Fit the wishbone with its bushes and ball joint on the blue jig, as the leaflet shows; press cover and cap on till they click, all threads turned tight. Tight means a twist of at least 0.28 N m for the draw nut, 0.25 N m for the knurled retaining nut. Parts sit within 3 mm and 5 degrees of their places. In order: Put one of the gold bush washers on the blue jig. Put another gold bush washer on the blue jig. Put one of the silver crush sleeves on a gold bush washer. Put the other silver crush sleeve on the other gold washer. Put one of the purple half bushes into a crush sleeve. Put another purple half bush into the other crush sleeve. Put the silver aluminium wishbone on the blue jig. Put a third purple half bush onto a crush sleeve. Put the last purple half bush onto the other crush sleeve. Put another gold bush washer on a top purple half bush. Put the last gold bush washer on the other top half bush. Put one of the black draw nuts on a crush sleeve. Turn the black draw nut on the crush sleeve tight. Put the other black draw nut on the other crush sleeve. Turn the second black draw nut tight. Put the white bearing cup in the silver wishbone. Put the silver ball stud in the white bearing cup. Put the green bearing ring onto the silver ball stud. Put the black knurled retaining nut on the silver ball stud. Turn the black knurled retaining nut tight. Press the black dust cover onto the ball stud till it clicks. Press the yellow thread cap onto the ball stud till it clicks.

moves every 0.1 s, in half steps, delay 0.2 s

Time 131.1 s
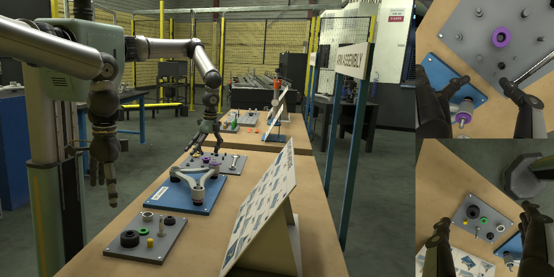C514 R439587451500600501454499589126t500425645i523574647m500574647r477574647e379488419 L507604610500600500587500550054t500536645i523398629m500465646r477402633e483495669

L486520567
L492522540500498500500
L496526518
L498520506
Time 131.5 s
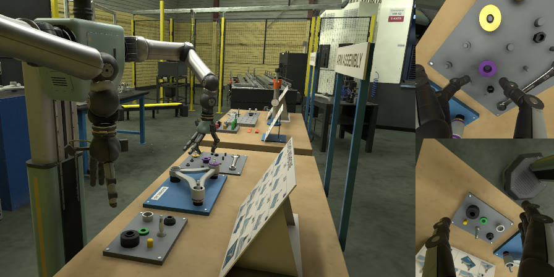C514 R439587451500600501454499589126t500425645i523574647m500574647r477574647e379488419 L505609624500600499586500551054t500536645i523398629m500465646r477402633e474498679

L499508502
hold
hold
L497500501
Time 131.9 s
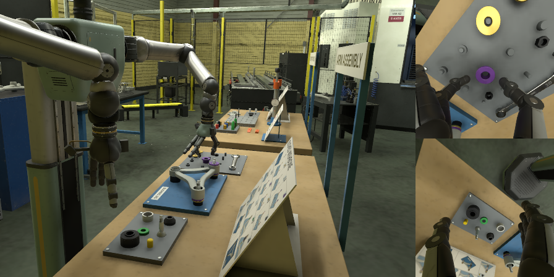C514 R439587451500600501454499589126t500425645i523574647m500574647r477574647e379488419 L505612625500600500586500551054t500536645i523398629m500465646r477402633e474499679

hold
hold
hold
L498498499
L497498497
